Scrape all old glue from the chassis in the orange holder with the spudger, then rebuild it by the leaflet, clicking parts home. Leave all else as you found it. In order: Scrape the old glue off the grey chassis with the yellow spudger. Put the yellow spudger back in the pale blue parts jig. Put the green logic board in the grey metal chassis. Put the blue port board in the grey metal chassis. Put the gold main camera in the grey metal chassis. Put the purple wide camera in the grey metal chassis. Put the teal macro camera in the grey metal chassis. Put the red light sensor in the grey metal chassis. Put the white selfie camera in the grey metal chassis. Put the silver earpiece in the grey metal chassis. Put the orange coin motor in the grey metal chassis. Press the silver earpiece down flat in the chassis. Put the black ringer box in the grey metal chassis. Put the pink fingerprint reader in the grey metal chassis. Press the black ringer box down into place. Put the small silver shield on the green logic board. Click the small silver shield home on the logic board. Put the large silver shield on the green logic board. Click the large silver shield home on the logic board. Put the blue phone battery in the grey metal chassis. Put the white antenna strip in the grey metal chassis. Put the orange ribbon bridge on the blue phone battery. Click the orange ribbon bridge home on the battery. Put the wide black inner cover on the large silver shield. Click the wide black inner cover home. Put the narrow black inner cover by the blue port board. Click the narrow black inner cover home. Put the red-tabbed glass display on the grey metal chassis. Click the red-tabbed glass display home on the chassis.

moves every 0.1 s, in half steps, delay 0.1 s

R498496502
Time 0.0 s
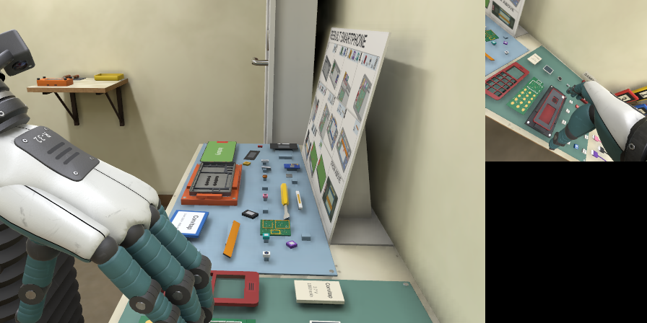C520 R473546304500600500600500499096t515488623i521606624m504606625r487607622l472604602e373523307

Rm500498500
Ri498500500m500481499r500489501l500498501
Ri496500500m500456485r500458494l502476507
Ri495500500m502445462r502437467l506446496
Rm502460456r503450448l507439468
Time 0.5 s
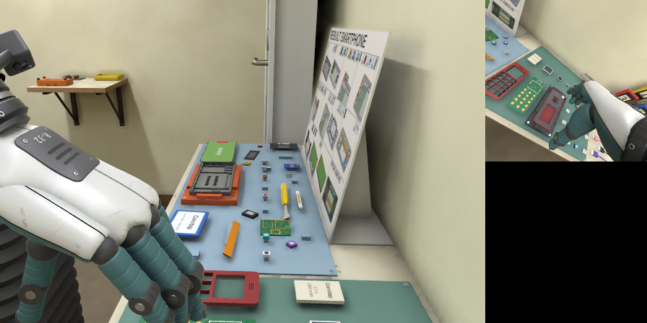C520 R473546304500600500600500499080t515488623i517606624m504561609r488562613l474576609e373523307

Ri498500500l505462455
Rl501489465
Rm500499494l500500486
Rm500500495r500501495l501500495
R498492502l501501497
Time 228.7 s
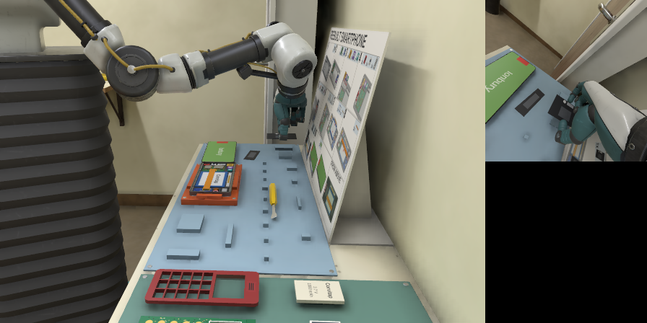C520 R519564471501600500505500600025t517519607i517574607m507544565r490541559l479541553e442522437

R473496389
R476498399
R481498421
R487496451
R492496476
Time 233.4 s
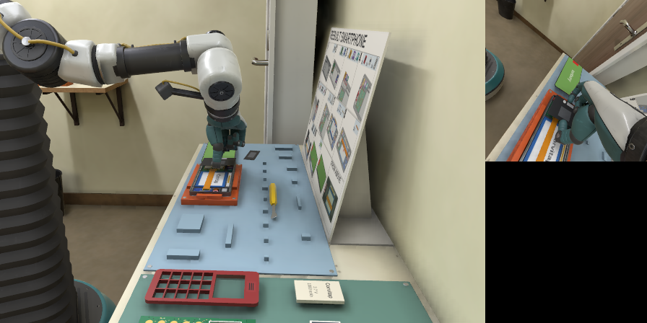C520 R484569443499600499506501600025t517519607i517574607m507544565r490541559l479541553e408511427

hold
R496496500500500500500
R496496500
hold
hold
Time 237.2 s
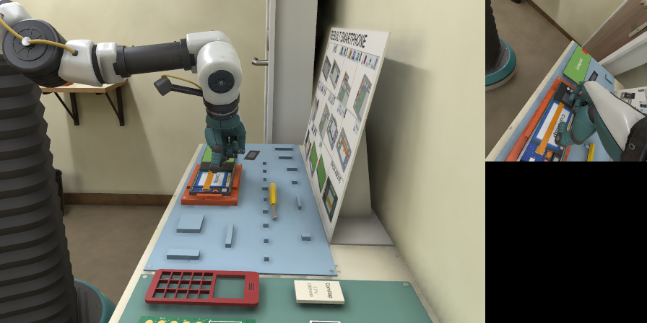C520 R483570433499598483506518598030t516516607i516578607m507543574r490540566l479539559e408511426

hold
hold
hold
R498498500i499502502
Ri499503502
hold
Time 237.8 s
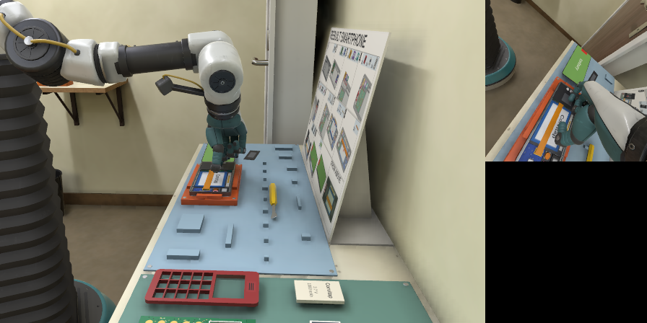C520 R484570434499598483505517598030t516516607i516578607m507543574r490540566l479539559e408511427

hold
Ri499503501
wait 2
R496506504
R496512504i499503501
R496518504
R496522502498498500500i499505502
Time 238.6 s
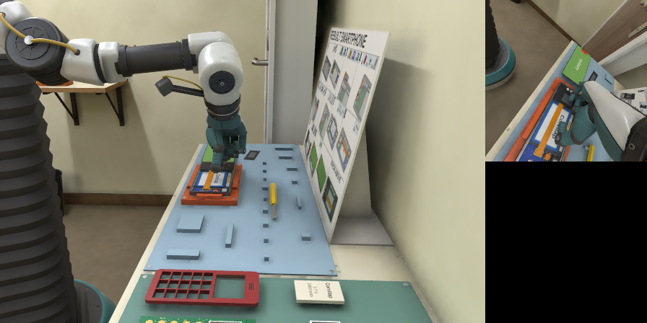C520 R484570434499599483506517598029t516516607i516576606m507543574r490540566l479539559e409511428

R496524500
R496522500i498507504
hold
Ri498508506
Ri498509506
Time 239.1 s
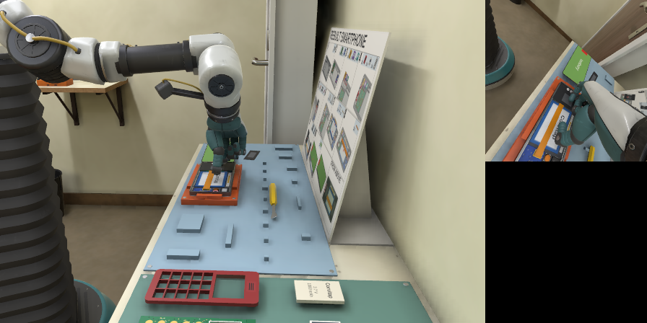C520 R484571434500599485505515599029t516516607i517576605m507543574r490540566l479539559e409510428

Ri498510507
hold
Ri498510507
R496520502i497511507
R496506502494502502500
R496488502492506503500t500503499i499500504
R498462504490526503500t500504499i500495500
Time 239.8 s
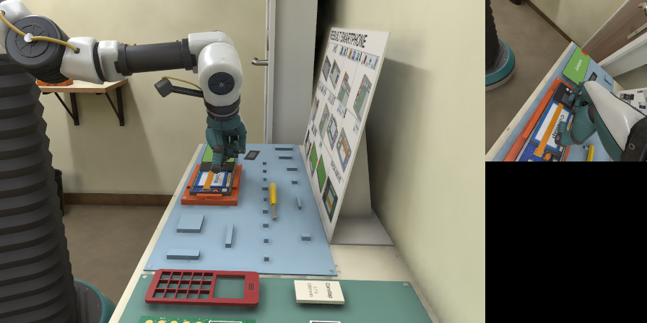C520 R484569434499599483506517598030t516516607i515578610m507543574r490540566l479539559e408511427

R501440510486546503500t500506500i501494498
R504440530486558503500i501494498
R505460554486562503500t501503500
R510482563486564507500i500498499
R512492563489564509500t500501499
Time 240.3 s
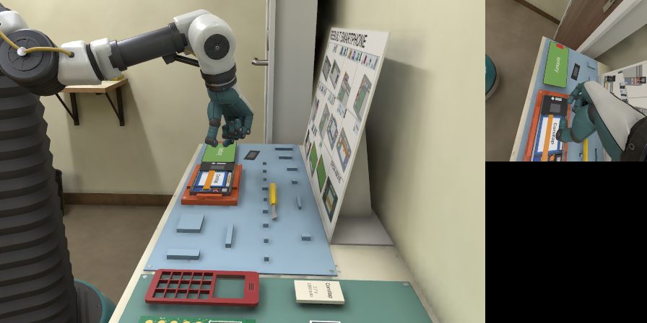C520 R485559443484596476551529581020t517522607i517571608m507543574r490540566l479539559e405516431

R514496561489566509500t499498500i500499500
R512498555489564511500t500500499i501497499m500500498r500500499l500500499
R512498555491564511500t500501500i500500501m499500500r499500500l499500500
R512498555493564510500i500501500l500500501
R510498560495564512500m500500501r500500501l500500501
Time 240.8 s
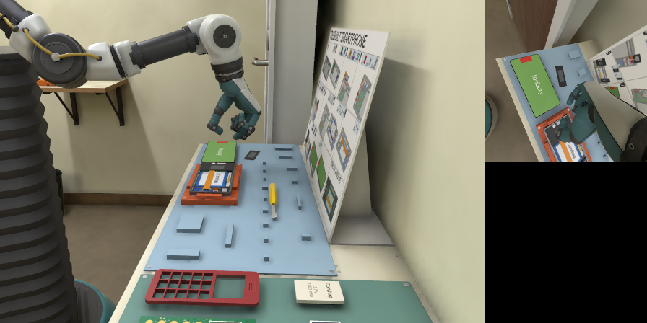C520 R488559457464592483582540541018t517523606i517569608m506543574r490540566l478539559e408516446

R510496560497564512500
R512498561497562512500
R512500561499560512500
R508512556501552510500
R505526540501538508500
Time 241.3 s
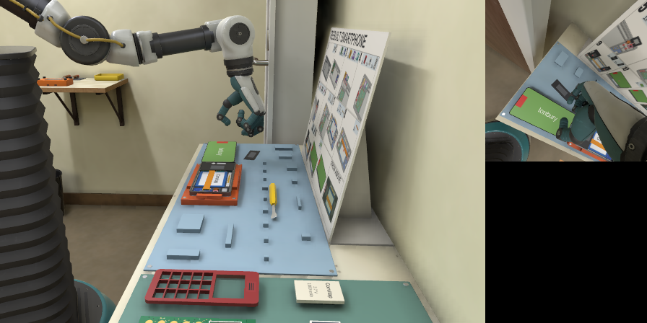C520 R491560474449586506586551491018t516524606i517570608m506543574r490540566l479539560e414508463

R501530522500522504500
R499524508
R496514500
hold
hold
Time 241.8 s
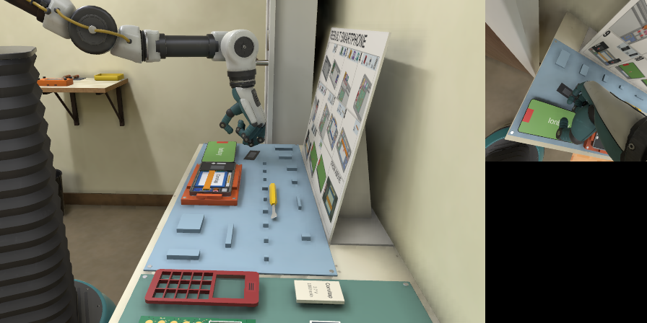C520 R492566478448585513582553479018t516524606i517570608m506543574r490540566l479539560e417502467

hold
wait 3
R498504502500500498500
R498512502500500494500
R496518502497500492500
R496520500497500492500
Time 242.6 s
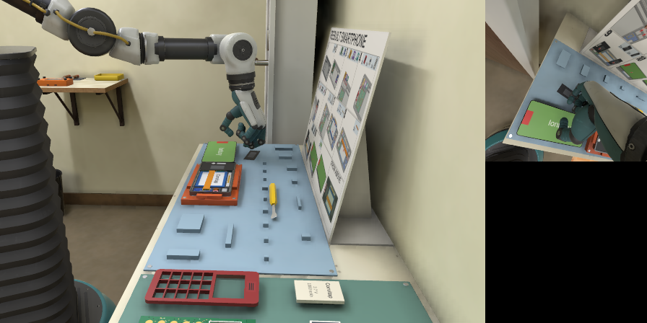C520 R492569478451586513584550479018t516524606i517570608m506543574r490540566l479539560e415505467

R496516500
R496508500
R496502502
hold
R500498500
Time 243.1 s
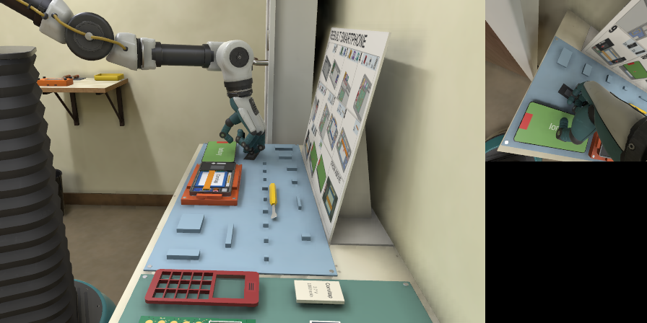C520 R492572478453587512585548478018t516524606i517570607m506543574r490540566l479539560e415506467

R504498498
R506498498
R506498498
R506498498
R506498498i499502501
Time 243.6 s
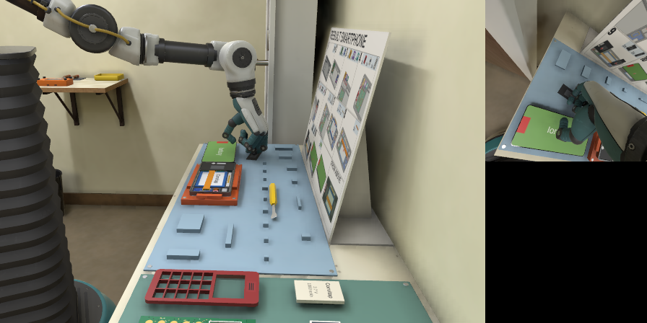C520 R494572477453587512585549479017t516524606i517568607m506543574r490540566l479539560e418501468

R508498496i499503501
R506498496
hold
R496496500i499504501
R494488500i499504502
